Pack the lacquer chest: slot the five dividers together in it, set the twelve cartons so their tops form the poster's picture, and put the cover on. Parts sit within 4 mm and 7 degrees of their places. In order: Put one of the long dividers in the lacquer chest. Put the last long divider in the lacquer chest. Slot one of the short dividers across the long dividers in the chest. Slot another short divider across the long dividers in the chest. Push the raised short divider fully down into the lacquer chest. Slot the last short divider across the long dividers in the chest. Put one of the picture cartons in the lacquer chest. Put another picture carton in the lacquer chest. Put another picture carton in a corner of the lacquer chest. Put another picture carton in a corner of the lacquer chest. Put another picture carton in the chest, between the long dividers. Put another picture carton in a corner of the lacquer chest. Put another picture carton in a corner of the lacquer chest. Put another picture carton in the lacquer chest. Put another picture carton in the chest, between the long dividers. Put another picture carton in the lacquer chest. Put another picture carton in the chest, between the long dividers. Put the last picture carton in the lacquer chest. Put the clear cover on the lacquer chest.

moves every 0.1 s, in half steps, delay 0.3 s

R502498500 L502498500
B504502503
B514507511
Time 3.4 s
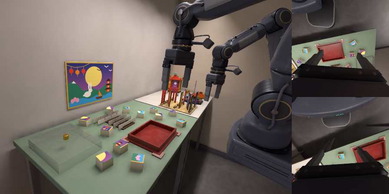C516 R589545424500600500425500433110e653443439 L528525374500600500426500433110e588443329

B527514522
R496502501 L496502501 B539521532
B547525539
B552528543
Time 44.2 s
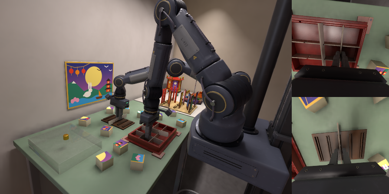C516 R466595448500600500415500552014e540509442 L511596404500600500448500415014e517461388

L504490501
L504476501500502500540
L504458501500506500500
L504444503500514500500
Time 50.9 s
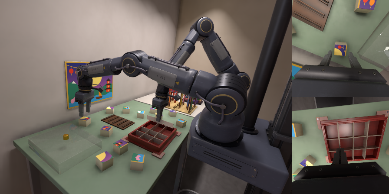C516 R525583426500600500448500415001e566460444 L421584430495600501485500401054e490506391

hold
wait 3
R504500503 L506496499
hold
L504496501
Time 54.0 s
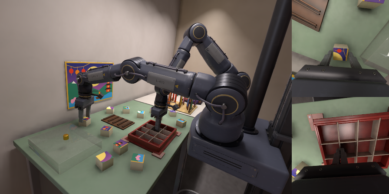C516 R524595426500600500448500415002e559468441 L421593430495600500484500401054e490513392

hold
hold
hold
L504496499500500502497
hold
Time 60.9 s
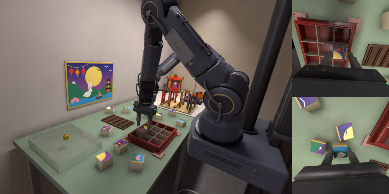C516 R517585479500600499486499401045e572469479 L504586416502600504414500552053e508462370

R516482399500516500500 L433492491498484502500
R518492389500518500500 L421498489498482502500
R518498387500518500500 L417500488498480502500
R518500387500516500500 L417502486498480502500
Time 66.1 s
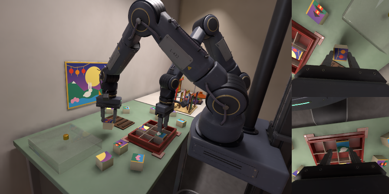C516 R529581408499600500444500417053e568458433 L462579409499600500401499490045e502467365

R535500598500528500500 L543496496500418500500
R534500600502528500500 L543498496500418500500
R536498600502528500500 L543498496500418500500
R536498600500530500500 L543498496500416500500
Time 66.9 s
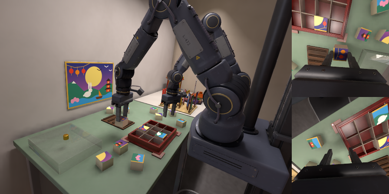C516 R542580447499600500416499446053e579452454 L478576407499600500471500404045e515456372

R534502600502528500500 L543500496500416500500
R534508600502528500500 L543502494500418500500
R533510596500528500500 L541506494500422500500
R530512587500524500500e519514551 L537508495500428500500
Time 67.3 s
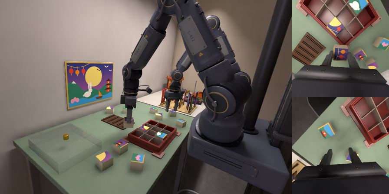C516 R550581468500600499407499464053e585452465 L487576406500600500531500405045e522453376

R524510572502520500500e514514542 L531508496500438500500
R518508547502514500500 L523506497500458500500
R511504526500508500500 L513502496500474500500
R505502511 L506500497
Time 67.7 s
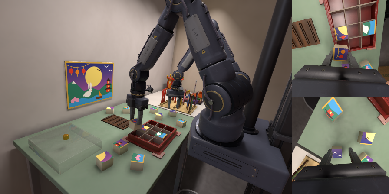C516 R556583487500600499402500482053e589454475 L495578405500600500576500435045e527451381

hold
L500500498500500500500
hold
L502498500
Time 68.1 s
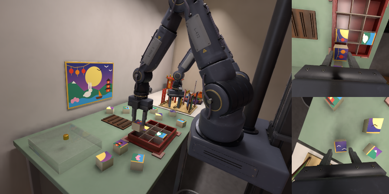C516 R558584493500600499401500487053e590455478 L497578405500600500585500448045e529451383

hold
R501498496
hold
hold
hold
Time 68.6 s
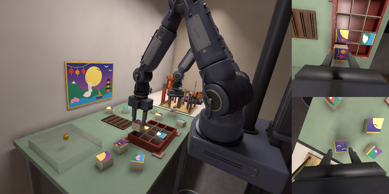C516 R558584493500600500401500487053e590455478 L498578405500600500585500448045e529451383

R500506498 L500512498
R500514498500502500500 L501524496
R500520498 L500528498
R502520498 L502520500
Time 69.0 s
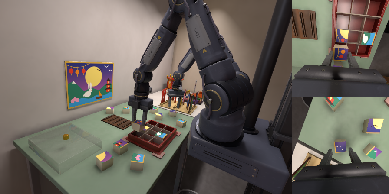C516 R558584492500600500401500487053e590455478 L498578405500600500585500448045e528451384

R502520498 L502516498
R502520498 L502516498
R500518498 L502520498
R500516500 L500524500
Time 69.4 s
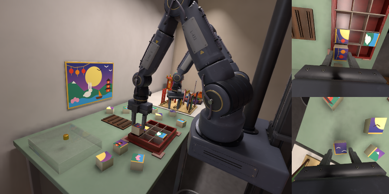C516 R558588492500600500401500488053e586458479 L497584405500600500585500448045e525454386

R500512500 L500526498
R502506498 L500522498
R502502498 L502514498
hold
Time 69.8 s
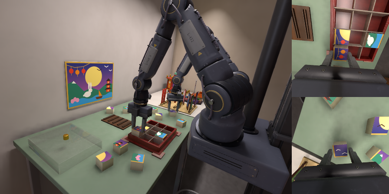C516 R558592492500600500401500488053e583461480 L497589405500600500585500448045e522458389

hold
hold
R500498500502500500497 L502500498500500500508
hold
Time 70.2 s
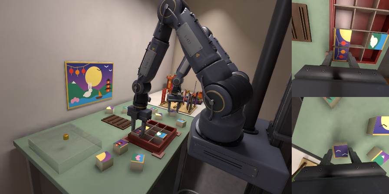C516 R558593492500600500401500488053e583461481 L497591405500600500585500448045e521459390

R500498498500500500500
hold
L500498500
R502498498500500500497
hold
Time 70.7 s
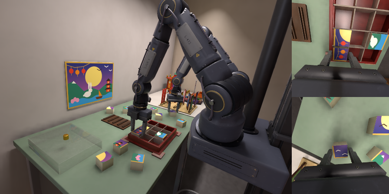C516 R558593492500600500401500488050e583461480 L498591405500600500585500448053e521459390

R502500498500500500497
hold
hold
R500496500500500500497 L502494498
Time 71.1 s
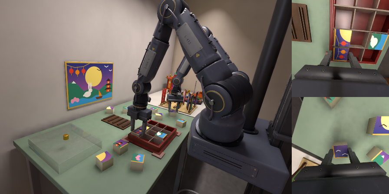C516 R558593492500600500401500488047e583461480 L497591405500600500585500448053e521459390

R500492500 L502484498
R499480496500498500500 L500468502
R497466490500496500500 L495452507502498500500
R491454481500492500500 L483448522504494499500
R480444469500486500500 L470460542505490497500
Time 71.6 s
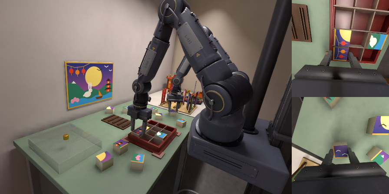C516 R558592492500600500401500488045e584460480 L498589405500600500585500448053e523457388

R468442455500478500500 L455474564506484497500
R460452442500474500500 L446490579509480495500
R455464433500470500500 L439498588513478496500
R451476429500468500500 L437500590513480496500
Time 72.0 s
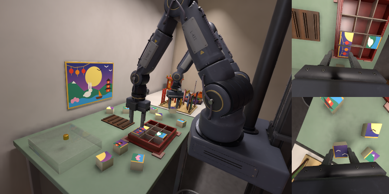C516 R555582487500600500402500480045e589453473 L493580411501600503588500453053e525455387

R453486429500468500500 L437498588513480496500
R451494429500466500500 L437498592512478498500
R453500431500468500500 L439500588512478498500
R453500429500468500500 L439500590512478498500
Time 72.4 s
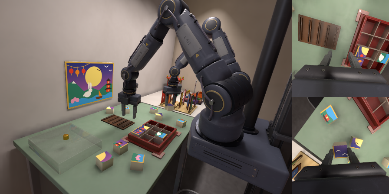C516 R546576476500600500407500462045e588451468 L482579427503599510594500465053e520460392

R452500427500466502500 L437500592512478500500
R451504429498466502500 L437500590512478500500
R453508431498468500500 L437502590514478500500
R453510431500468500500 L435506590514478500500
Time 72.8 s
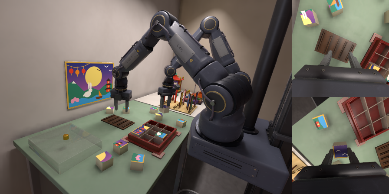C516 R534575459500600500421501439045e579453460 L467579449504598519598500482053e513474402

R457510435500470500500 L437510586514478502500
R463508446500476500500 L444512579512480502500
R475506460500482500500 L455510564510484501500
R486504474500488502500 L470506542506490503500
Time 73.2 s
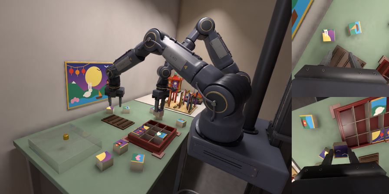C516 R525577447500600500435500424045e573457456 L455580466502596527600500496053e509486408

R492502485 L485502524504494503500
L497500510
hold
hold
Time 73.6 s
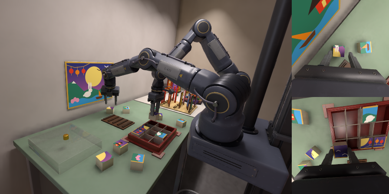C516 R519579438500600500447500415045e567460452 L445583480497594533600500507053e505506413

hold
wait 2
R502498502 L500498498
hold
hold
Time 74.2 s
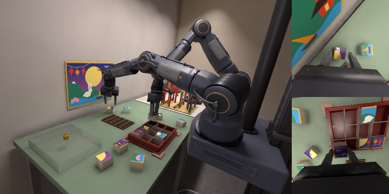C516 R518579437500600500447500415045e567460452 L445583481497594534600500508053e505506413

hold
R502512498500498500500 L504506499
R502524500 L504514499
R502528500 L504520499502500500500
R500520500 L502518498
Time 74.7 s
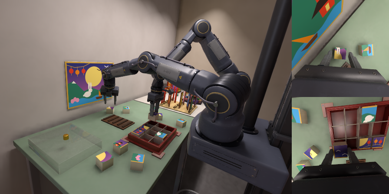C516 R518579438500600500447500415045e567461452 L445583481497594534600500508053e505506413

R502516498 L502520498
R502516500 L502520498
R502520500 L502518498
R502524498 L502514498
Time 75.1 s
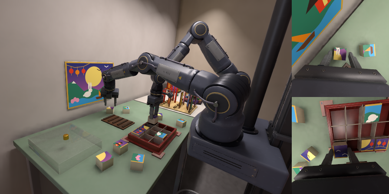C516 R518584438500600500448500415045e564463452 L445587481497594535600500508053e504508413

R502526498 L502510498
R502522498 L504506499
R502512500
R502504500
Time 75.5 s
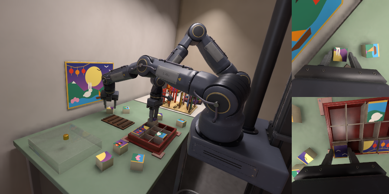C516 R518589438500600500448500415045e561466451 L445591481497594535600500508053e504511413

L502498500
hold
hold
R502500500500500500508 L502498498500500500497
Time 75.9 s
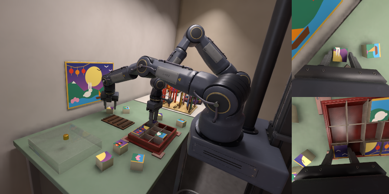C516 R518591438500600500448500415045e560467451 L445592481497594535600500508053e504511413

hold
hold
hold
hold
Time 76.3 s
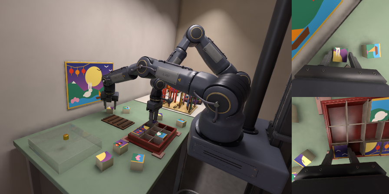C516 R518591438500600500448500415048e560467451 L445592481497594534600500508053e504511413

L502496498500500500497
hold
L502498498500500500497
hold
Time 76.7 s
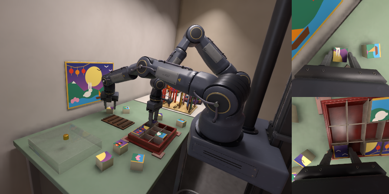C516 R518591438500600500448500415053e560467451 L445592481497594534600500508047e504511413

hold
L502498498500500500497
R502492498 L504488499
R502484498 L506476497500502500500
R504470501 L516450486500512502500
R508460501500502500500 L530434470500526502500
R520458505e528476518 L549426450500542500500
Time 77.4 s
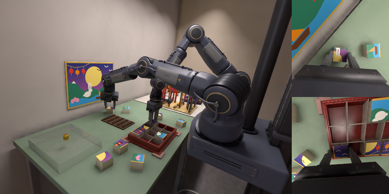C516 R518590438500600500448500415053e561466451 L445591481497594534600500508045e504509413

R535464509498504498500e531476523 L568438433500558498500
R552476517497508495500 L579458424500566500500
R567488524497510494500 L584478419498570500500
R579496527497510494500 L584492419498572500500
